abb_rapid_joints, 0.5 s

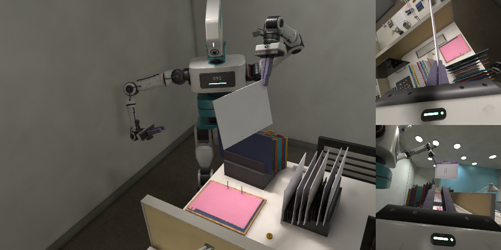R joints 27 83 -96 88 36 100 17, 296 -339 971, 44 79 42, 88 -48 -1, 20. L joints 142 35 -105 66 -63 89 -18, 563 221 1340, 49 -20 -85, -71 -66 -25, 3. Torso joints 370. Base. Camera 1846 84 1891, -86 -15 -50, -11 99 -11
T_ROB_R: MoveAbsJ [26.7,83.3,-95.6,87.7,35.6,99.9,17.0], vmax, fine, tool0;
T_ROB_R: g_MoveTo 20.0;
T_ROB_L: MoveAbsJ [141.6,34.7,-105.4,65.7,-62.6,89.4,-17.7], vmax, fine, tool0;
T_ROB_L: g_MoveTo 2.9;
Set_torso [369.5];
Set_base [0.0,0.0,0.0];

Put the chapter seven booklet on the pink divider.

T_ROB_R: MoveAbsJ [27.0,83.4,-95.3,88.5,35.0,99.4,16.5], vmax, fine, tool0;
T_ROB_L: MoveAbsJ [134.0,34.3,-99.0,75.2,-56.8,85.1,-25.7], vmax, fine, tool0;
T_ROB_L: g_MoveTo 0.5;
Set_base [0.1,-0.1,0.0];
